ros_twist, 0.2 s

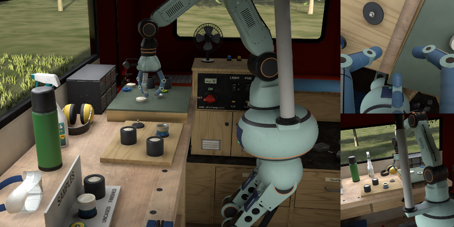R 436 114 144, 0 0 -100, -16 -99 0, 54, tips 0 -35 146, 30 17 146, -30 17 146. Base. Camera 184 1693 609, 10 -94 -33, -99 -11 0

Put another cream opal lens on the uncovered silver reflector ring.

twist: {linear: {x: 0.094, y: -0.216, z: -0.013}, angular: {x: 0.00, y: 0.00, z: 0.00}}
gripper: {position: 0.054}
thumb: {thumb_x: 0.000, thumb_y: 0.000, thumb_z: 0.000}
index: {index_x: 0.000, index_y: 0.000, index_z: 0.000}
middle: {middle_x: 0.000, middle_y: 0.000, middle_z: 0.000}
cmd_vel: {linear: {x: 0.000, y: 0.000}, angular: {z: 0.00}}
